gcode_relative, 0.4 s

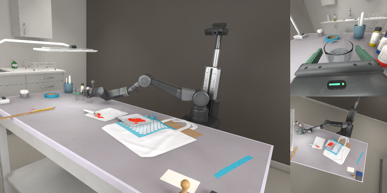R 484 -887 67, 26 -96 -12, -96 -27 0, 110. Camera 1458 490 450, -79 -57 -23, -59 80 7

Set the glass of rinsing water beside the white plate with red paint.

G91 G1 X-0.1 Y0.4 Z-0.2 A0.0 B0.0 C0.0 S69.8
